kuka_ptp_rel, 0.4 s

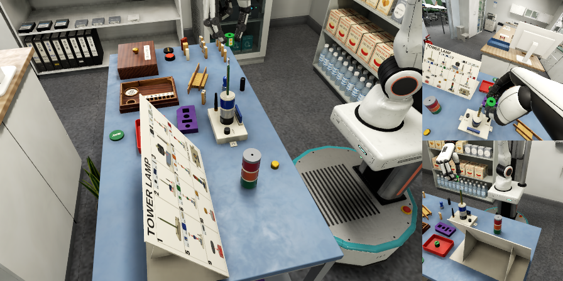R joints 28 4 85 11 75 -44, 620 -129 337, 2 34 -94, 100 -10 -2, 20, tips 22 46 176, 33 87 178, 9 88 178, -14 61 79, -31 60 72. Torso joints 355. Base. Camera 862 634 710, -16 -68 -71, -97 24 -2

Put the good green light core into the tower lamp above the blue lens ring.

PTP_REL {A1 0.27, A2 0.93, A3 1.20, A4 1.15, A5 -2.58, A6 0.05}
GRIP(5.4)
